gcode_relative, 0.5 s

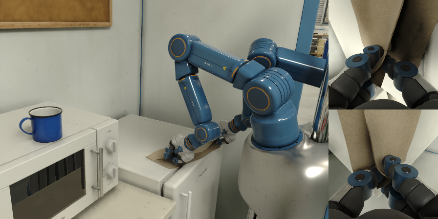R 445 120 880, 61 38 -70, 59 37 72, 0, tips 0 -6 116, 17 8 119, -20 2 117. L 304 376 884, 61 38 -70, -59 -37 -72, 0, tips 0 4 115, 18 -8 120, -18 -6 118. Camera -715 722 1426, 91 -27 -31, -27 -96 5

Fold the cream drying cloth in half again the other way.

T1 G91 G1 X0.9 Y1.1 Z5.8 A0.0 B0.0 C0.0 S24.8
T1 M100 (thumb) 0.0 -36.6 11.5
T1 M100 (index) -0.6 32.5 7.7
T1 M100 (middle) 0.1 33.8 7.9
T2 G91 G1 X1.0 Y1.7 Z5.8 A-1.7 B0.8 C0.0 S22.9
T2 M100 (thumb) 0.0 35.1 11.4
T2 M100 (index) 0.0 -28.8 5.9
T2 M100 (middle) -0.3 -26.5 4.5
